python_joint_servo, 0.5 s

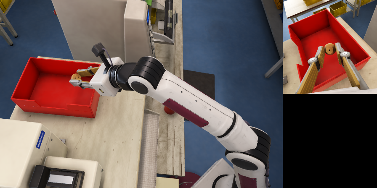R joints -25 22 52 1 52 -2, 672 305 644, 74 36 -57, 45 -90 2, 29. Camera 276 408 1194, 35 -35 -87, -64 -77 5
arm.servo_j([-0.434, 0.378, 0.899, 0.014, 0.899, -0.042])
arm.gripper.move(0.029)

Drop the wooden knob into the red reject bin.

arm.servo_j([-0.463, 0.548, 0.754, -0.002, 0.884, 0.000])
arm.gripper.move(0.056)
